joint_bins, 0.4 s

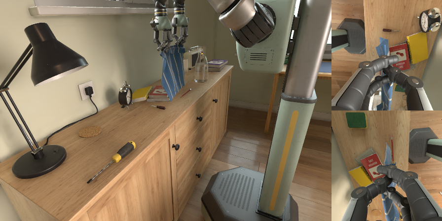R joints 140 20 -120 102 -70 42 -12, 499 -99 538, 1 0 -100, -100 1 -1, 0, tips 0 2 140, 23 -9 140, 0 11 148, -23 -11 141. L joints 139 19 -120 102 -70 43 -12, 496 99 532, 0 1 -100, 100 0 0, 0, tips 0 2 143, 23 13 140, 0 -14 148, -23 5 142. Torso joints 692. Base. Camera -34 970 667, 47 -77 -43, -86 -50 -6

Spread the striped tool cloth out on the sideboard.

128 127 128 128 128 128 129 0 128 128 128 128 128 128 128 128 128 128 128 128 128 130 129 130 128 127 128 1 128 128 128 128 128 128 128 128 128 128 128 128 128 128 128 128
